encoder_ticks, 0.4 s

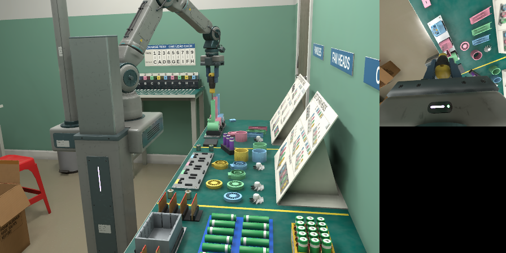R joints 32 30 -2 93 1 57 -11, 510 -296 1061, 0 0 -100, -39 -92 0, 31. Torso joints 583. Base. Camera -1285 -548 1285, 95 20 -24, 20 -98 -4
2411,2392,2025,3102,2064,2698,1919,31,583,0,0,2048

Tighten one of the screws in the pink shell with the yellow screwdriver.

2506,2391,2163,3109,1982,2697,1365,0,583,0,0,2048
